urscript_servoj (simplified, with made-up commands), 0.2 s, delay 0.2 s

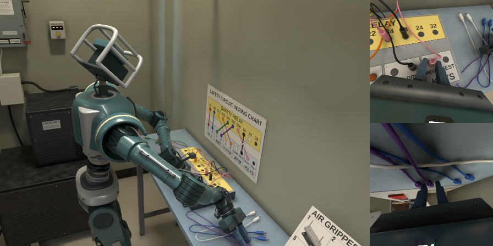R joints 66 60 -107 94 26 -77 -55, 460 -486 870, 30 -67 -67, 90 43 -2, 21. L joints 64 -2 -103 96 21 -77 86, 402 -151 921, 61 -27 -75, -42 -91 -1, 22. Torso joints 490. Base. Camera -130 -1184 1774, 37 83 -42, 92 -39 3
right: servoj([1.1505, 1.0527, -1.8593, 1.6397, 0.4552, -1.3505, -0.9534])
right: rq_move(205)
left: servoj([1.1186, -0.0381, -1.7934, 1.6803, 0.3618, -1.3467, 1.5011])
left: rq_move(205)
set_torso([0.490])
set_base([0.000, 0.000, 0.0000])

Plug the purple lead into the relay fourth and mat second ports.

right: servoj([1.1382, 1.0416, -1.8602, 1.6078, 0.4511, -1.3265, -0.9505])
left: servoj([1.1185, -0.0397, -1.7931, 1.6765, 0.3633, -1.3449, 1.4996])
set_base([0.000, 0.000, -0.0001])
